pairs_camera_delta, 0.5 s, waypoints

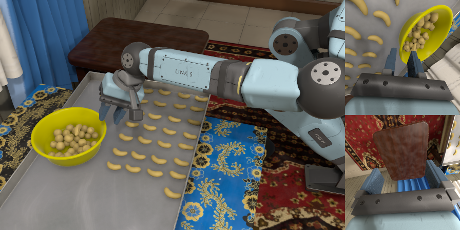R 59 -491 1075, 0 75 67, -29 64 -71, 94. L -157 -1 884, -46 72 52, -87 -24 -44, 28. Camera 683, 0 -75 -67

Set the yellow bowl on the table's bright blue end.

R: position x=+0 y=+0 z=+0 | L: position x=-28 y=+43 z=+31
